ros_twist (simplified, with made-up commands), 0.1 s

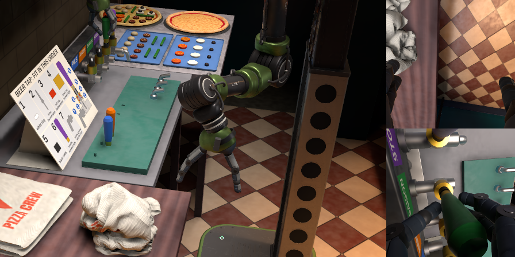R 700 -363 200, -22 -1 -97, -97 -3 22, 21, tips 0 -20 145, 12 19 146, -12 18 147. L 183 516 167, 10 17 -98, -100 -1 -10, 126, tips 0 75 145, 12 -74 147, -12 -74 147. Base. Camera 107 1697 994, 9 -86 -50, -99 -14 6

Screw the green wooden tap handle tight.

right_twist: {linear: {x: -0.002, y: 0.007, z: -0.002}, angular: {x: 0.00, y: -0.06, z: 1.93}}
right_gripper: {position: 0.030}
right_thumb: {thumb_x: 0.000, thumb_y: -0.018, thumb_z: 0.000}
right_index: {index_x: 0.000, index_y: 0.017, index_z: 0.000}
right_middle: {middle_x: 0.000, middle_y: 0.027, middle_z: 0.000}
left_twist: {linear: {x: 0.000, y: 0.000, z: 0.000}, angular: {x: 0.00, y: 0.00, z: 0.00}}
left_gripper: {position: 0.126}
left_thumb: {thumb_x: 0.000, thumb_y: 0.000, thumb_z: 0.000}
left_index: {index_x: 0.000, index_y: 0.000, index_z: 0.000}
left_middle: {middle_x: 0.000, middle_y: 0.000, middle_z: 0.000}
cmd_vel: {linear: {x: 0.000, y: 0.000}, angular: {z: 0.00}}
